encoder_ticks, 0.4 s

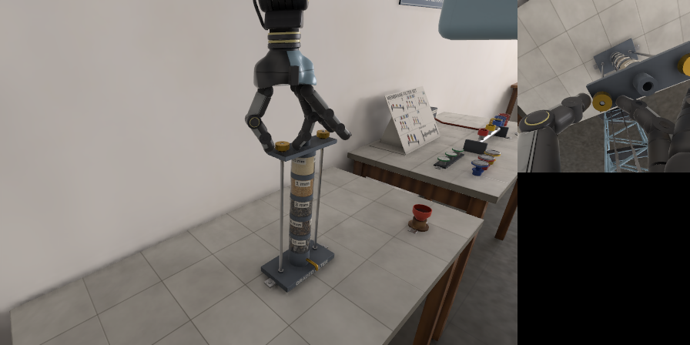R joints -20 45 -22 123 -131 -20 -116, 582 7 373, 0 -1 -100, -31 -95 1, 38, tips 0 -32 176, 30 122 159, 0 29 178, -30 124 158. Torso joints 891. Base. Camera 107 344 568, 79 -46 -42, -51 -86 -2
1821,2564,1797,3453,561,1819,733,38,0,-32,176,30,122,159,0,29,178,-30,124,158,891,0,0,2048

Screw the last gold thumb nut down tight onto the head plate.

1820,2565,1796,3453,564,1818,738,31,0,-27,176,30,126,156,0,24,178,-30,125,157,891,0,0,2048
